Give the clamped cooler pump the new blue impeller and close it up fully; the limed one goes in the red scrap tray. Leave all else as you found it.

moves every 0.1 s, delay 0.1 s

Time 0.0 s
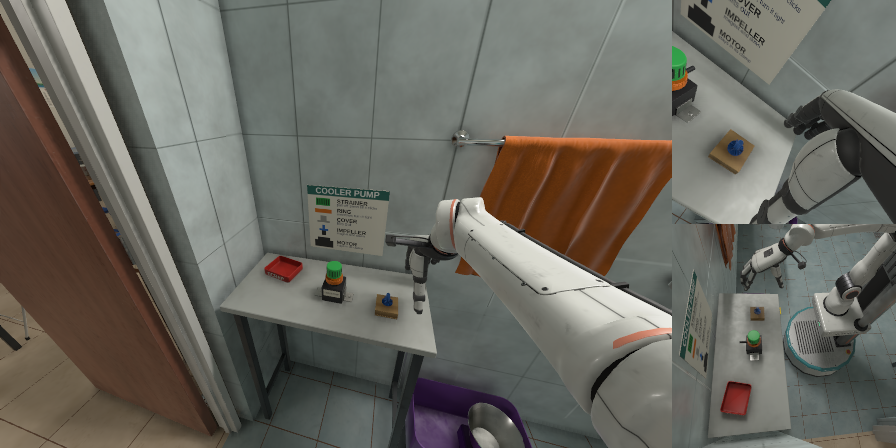C527 R556609369500600499519501598136t521485675i530648677m506649678r482650673l460647646e542539233

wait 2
Ri501500500m501500500r500485502l500497502
Ri503500500m502500500r501441491l502469509
Ri503500500m503500500r502417458l509424494
Rr503432425l510415454
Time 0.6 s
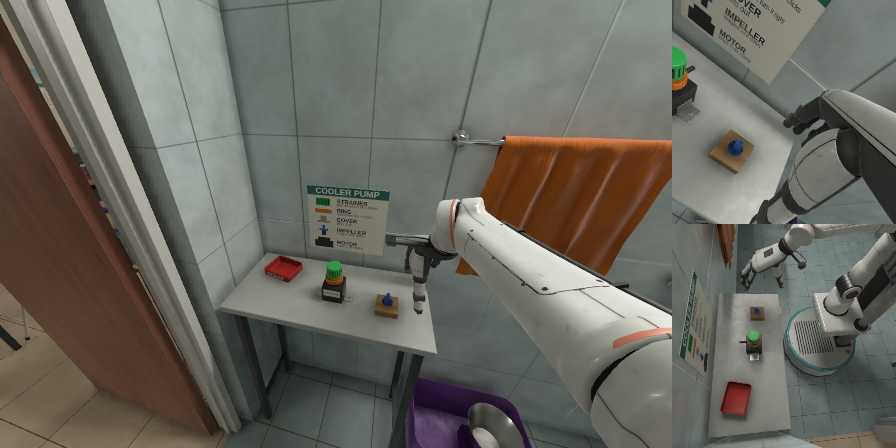C527 R556609369500600499519501598136t521485675i533648677m508649678r483587660l464607655e542539233

Rr502470436l506448436
Rl501486452
Rr501500492l500500482
Ri501498501r501500497l501502492
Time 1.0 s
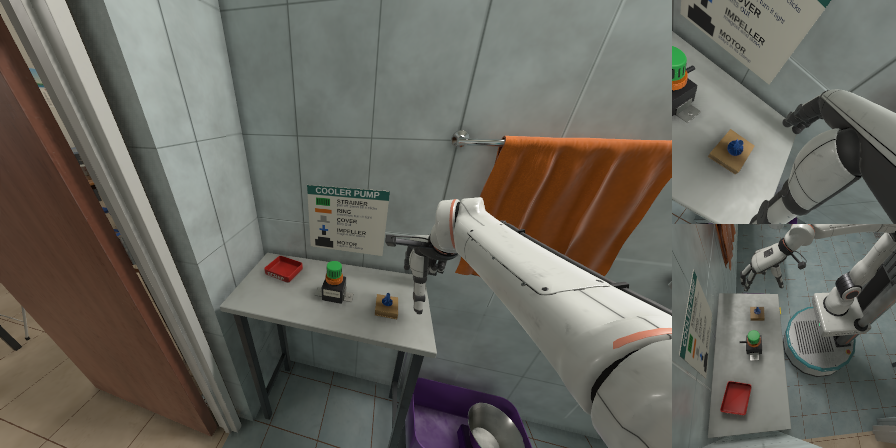C527 R556609369500600499519501598136t521484675i533648677m509649678r486557596l469554590e542539233

R495497502t500506501i501491501m500494500
R487494506t500511502i500486501m500488500
R476490512t500512501i500489500m500488500
R465486518500501501500t500512500i500491499m500488500
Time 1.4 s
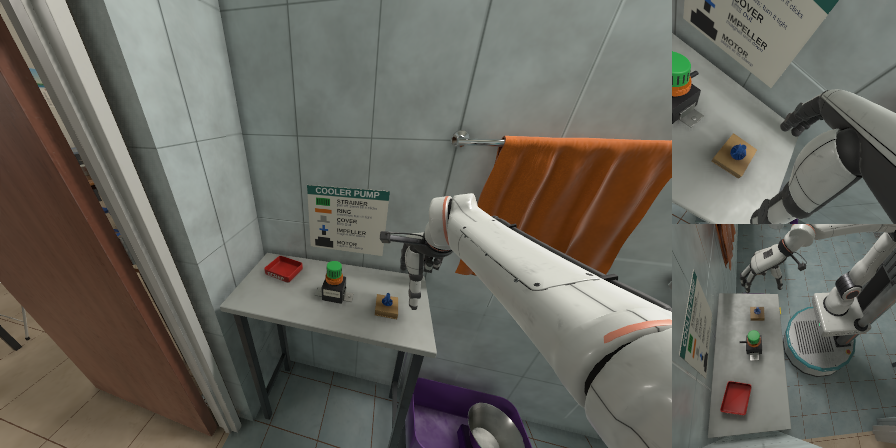C527 R551607372500600499519501598120t521495677i533634678m509638678r486557594l470556585e544539236

R457484522t500509500i500496500m500495500
R454484523t500504500i500497500m500495500
R453486524501501500500t500504500i500497500l500500499
R454489523t500514501i500491501m500492500r500501497l500500497
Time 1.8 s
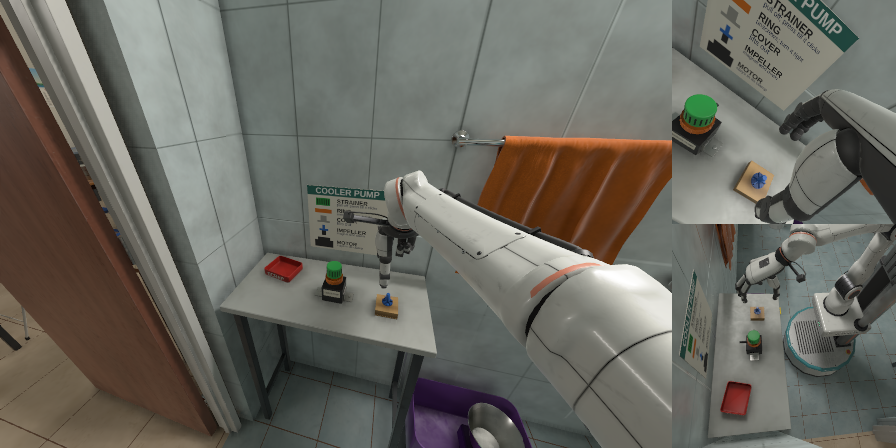C527 R532600382501600499521501598105t522503677i533629678m509631678r486557594l470556585e545538247

R453491524t500503500i500498500m500498500r499500500l500500499
R452493524t500497500i500503500l500500501
R454496523500501501500
R457499521
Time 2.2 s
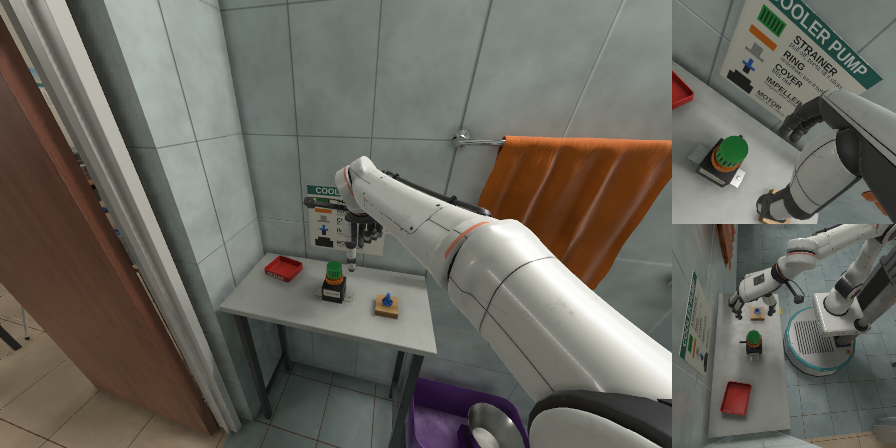C527 R511597393501600499522501598102t521506677i534628678m509628678r485557594l469556585e541539261

R465500518
R477501512501500501500
R489500506
R497499501
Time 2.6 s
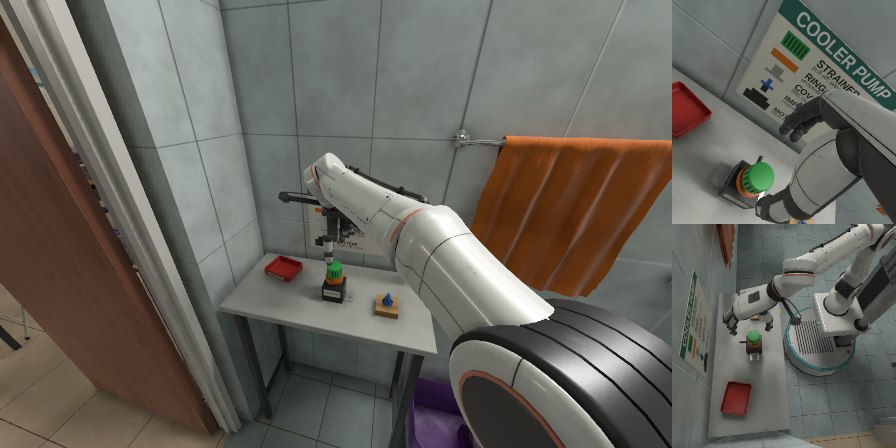C527 R500598399501600499523501597103t521505677i534629678m509629678r485557594l469556585e536540270

hold
hold
hold
hold
hold
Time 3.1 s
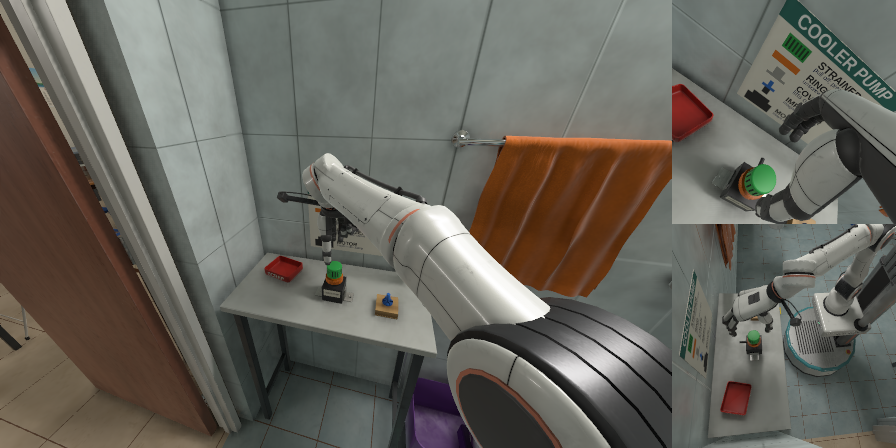C527 R500598399500600500523500597103t521505677i534629678m509629678r485557594l469556585e536540270

R502498498
hold
hold
R501501499t500498500m500499500
R502511496t500504500i500495500m500494500
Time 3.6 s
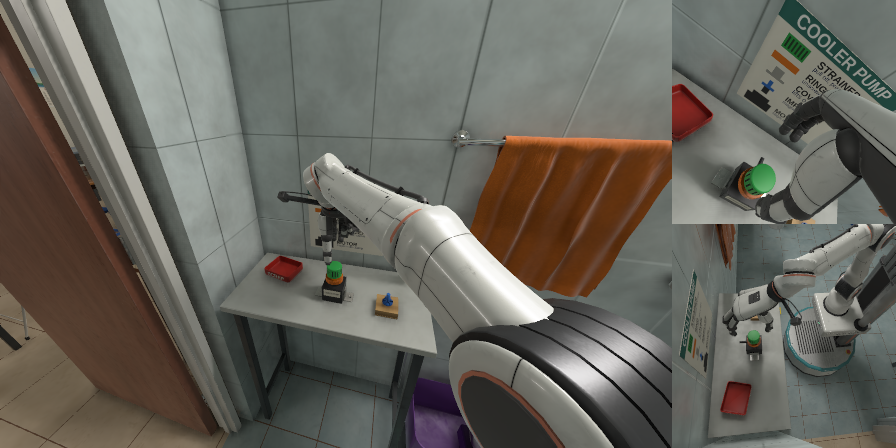C527 R500598399500600500523500597103t521504677i534629678m509628678r485557594l469556585e537540269

R504523493t500509500i500489500m500488500
R505528492i500489500m500488500
R504527494t500509500i500489500m500488500
R502524496t500509500i500489500m500488500
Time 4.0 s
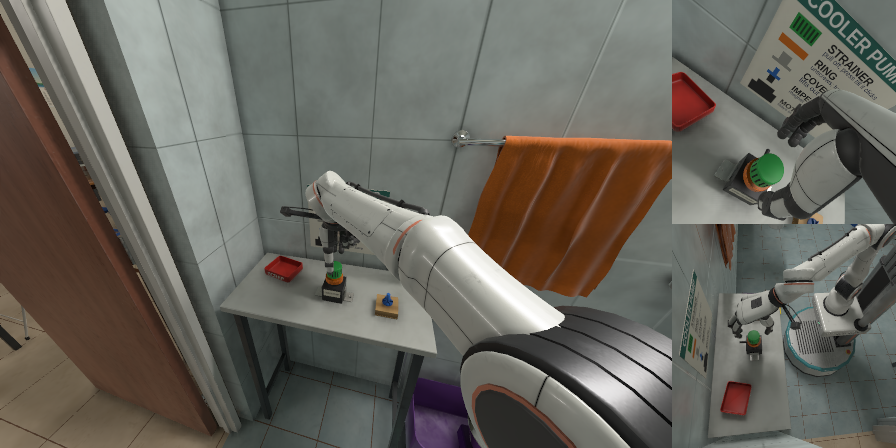C527 R501609396500600500522500597081t522514677i534616678m509614678r485557594l469556585e538540267

R501522498t500509500i500488500m500488500
R501515499t500509500i500488500m500488500
R501509499t500509500i500487500m500488500
R501503499t500510500i500487500m500489500
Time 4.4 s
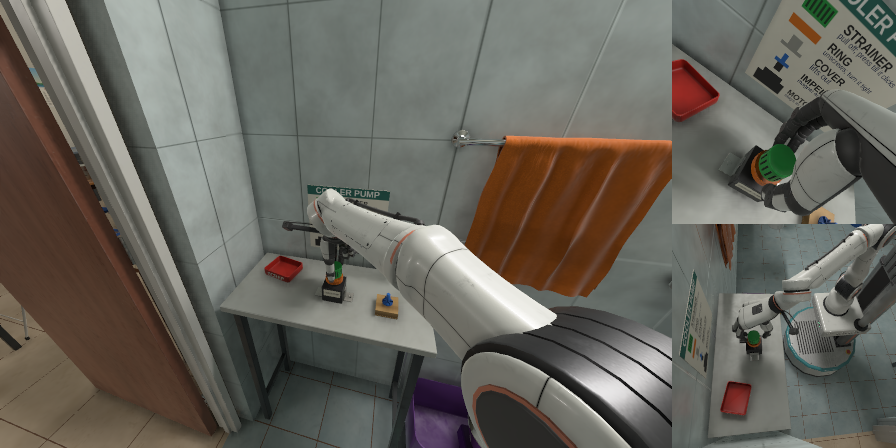C527 R501616396500600500522500597053t522525677i534600678m509599678r485557594l469556585e538540267

R501501499t500511500i500494500m501500500
R501499499500501501500t500512499i500501499
Rt500509498i499492498m500493498r500500499l501500499
Rt502527492i498480495m499481494r500501496l501500497
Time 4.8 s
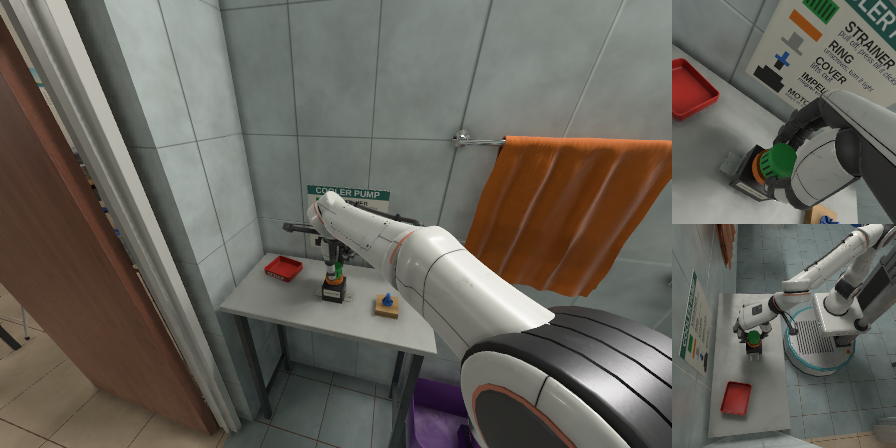C527 R501617396500600500523501597042t521534677i534598678m509597678r485557594l469556585e538540267

Rt505544483i496470491m498472489r500500496l501501496
Rt506552479i496470489m499474488r500500496l501501496
R501497498t506553478i496469489m499473488r500500496l501501496
R501493498t505547482i496472491m499476490r500501496
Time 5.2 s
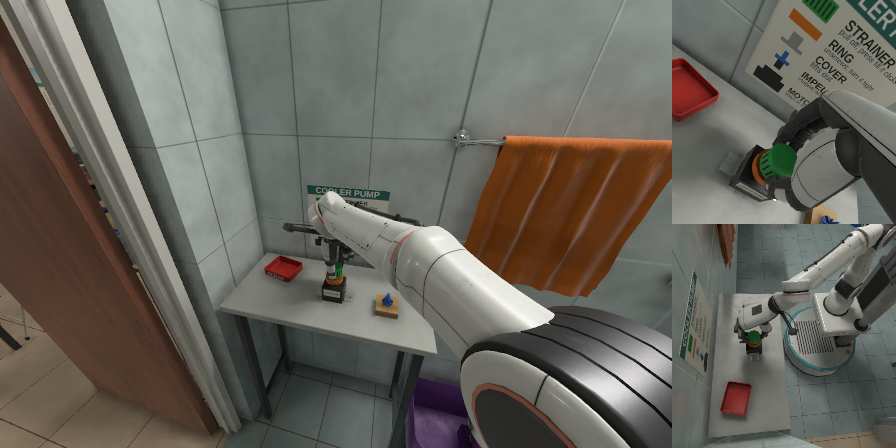C527 R501617396500600500523501597038t522535676i535594678m509593678r486557588l470557579e538540267

R500488499t504540487i496476493m499479492r500501496l500501497
R500484499t503536489i496478494m499482493r500501496l500501497
R501485499t503529492i497482495m500486495r500501496l500501497
R501484499t502525494i497485496m500488496r500501496l500501497
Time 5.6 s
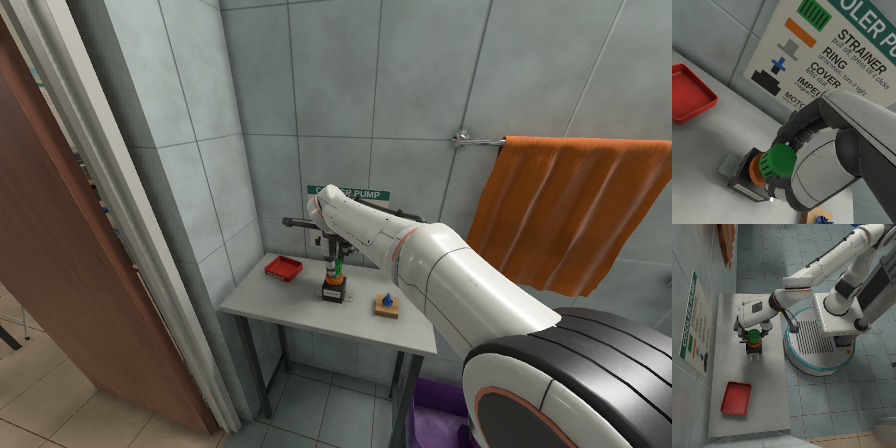C527 R501612396500600500523500597038t521534677i534594679m509592678r486558583l469558575e538540267

R501484499t502522494m500489496r500501497l500501497
R501489499i498486496r500502497
hold
Rt502530492i497483495m499486495r499502499
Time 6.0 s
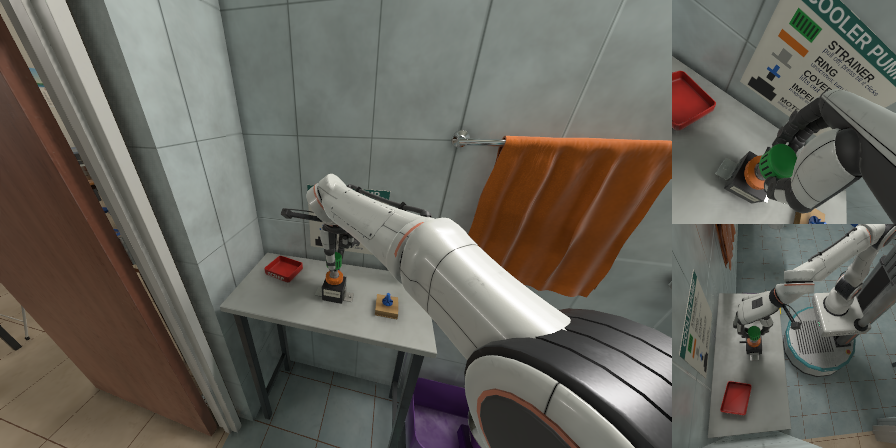C527 R501607396500600500523500597039t522532676i534593678m509592678r486560580l469559573e538540266

Rt503536490i497480494m499484494
R500499500t503534490i497481494
R494499506t502527494i498485496m500488496r500501499l500500499
R486499513500502500500t501519496i498488497m500492497
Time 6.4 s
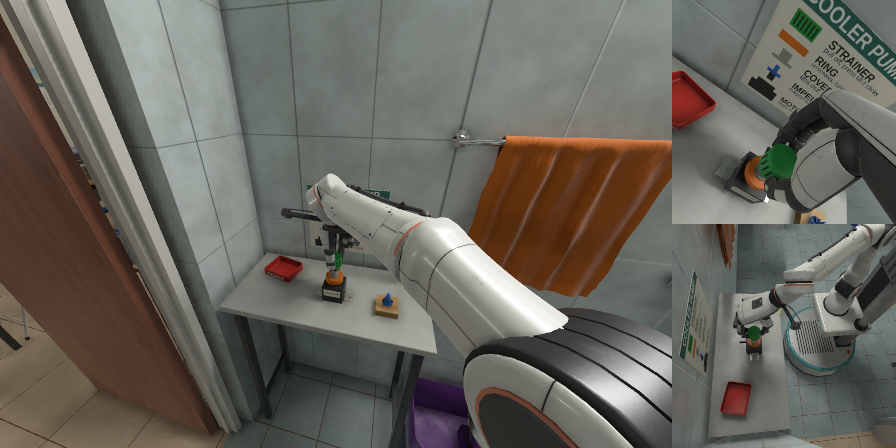C527 R500607397500600500523500597039t522532676i534593678m508592678r485561579l468559572e537540268

R476500523500503500500t501514497i499491498m501495498
R468501530500504500500t501512498i499492498m501496498
R465506533500504500500t501511498i499493498
R467515532501504500500t501510499m500496499
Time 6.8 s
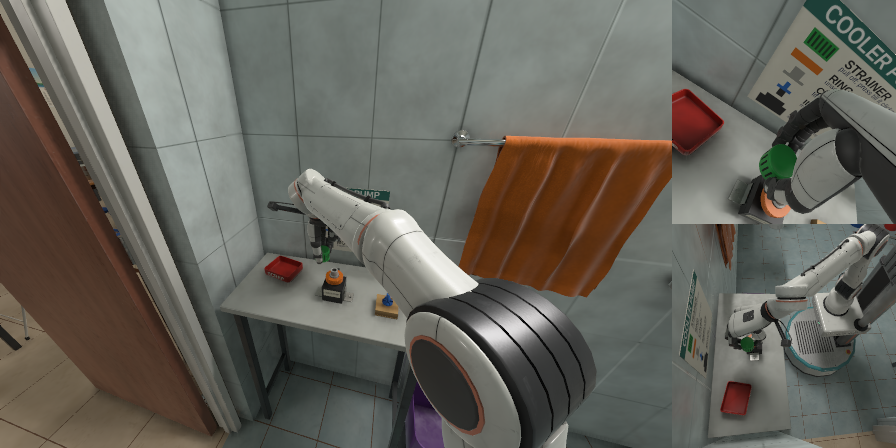C527 R487609409500600499529501596040t521531677i534593678m509592678r486561579l468559572e528546283

R477530523501503500500t501509499i499494499
R487543512t501509499m500497500l501500501
R496550504t501508499i499495499m500498499r500500501
R500549500t500507499m500498499r500499502l501499502
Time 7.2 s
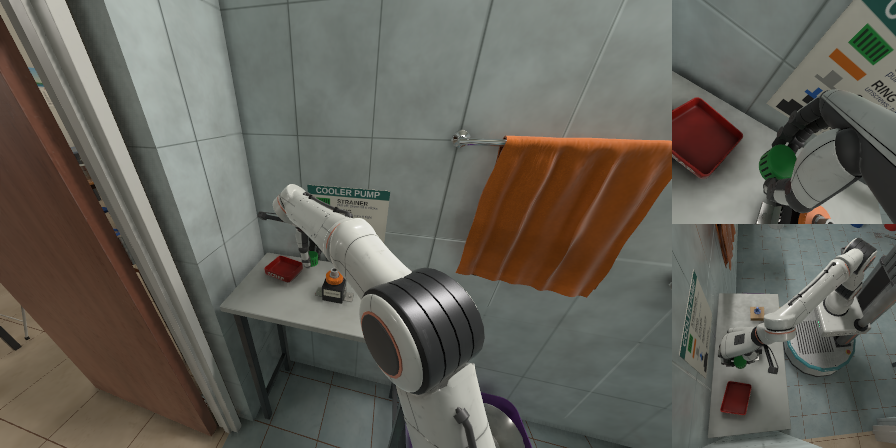C527 R480626417501600499531501595041t522531677i534593679m509592678r486561579l468559572e522552292

R502541498r500499503l501499502
R501532498r500499503l501499503
R501520499t501506499
R501512499i499496499r500499502l501499502
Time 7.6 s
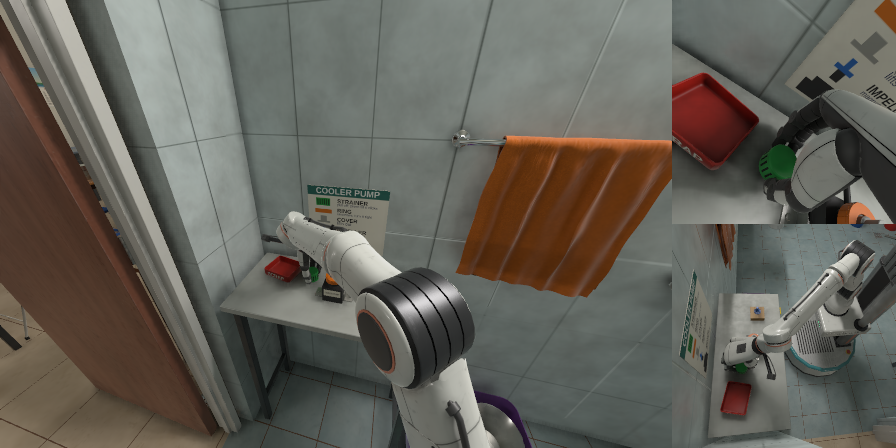C527 R480641416500600499531500595041t521530677i534593678m509592678r486560583l469558575e522553294

R501504499
Rr500499502
R501503498l501500501
hold
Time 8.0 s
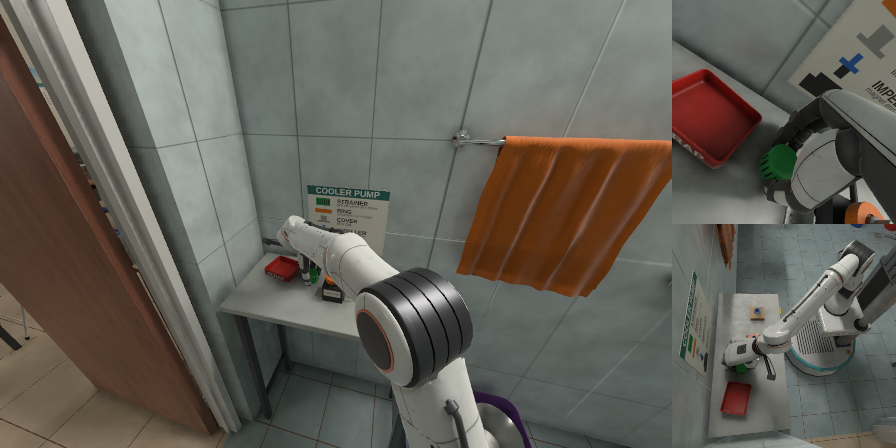C527 R480641417500600500531500595041t521530677i534593678m509592678r486559585l470557577e521553294

hold
R501504498
R502505498
hold
R501505499m500499500l500500501
hold
